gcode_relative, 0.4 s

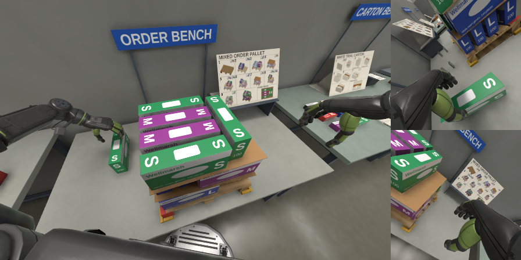R 396 -297 379, 0 0 -100, 90 44 0, 68, tips 15 5 125, 21 88 126, 4 88 125, -13 89 122, -28 91 109. L 452 481 151, 0 0 -100, -42 91 0, 68, tips 15 -5 125, 21 -88 126, 4 -88 126, -13 -89 122, -27 -90 108. Base. Camera 101 12 656, 68 9 -73, 14 -99 0

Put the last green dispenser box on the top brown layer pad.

T1 G91 G1 X0.0 Y0.0 Z0.0 A0.0 B0.0 C0.0 S68.6
T2 G91 G1 X0.2 Y-1.0 Z-3.6 A0.0 B0.0 C0.0 S68.5
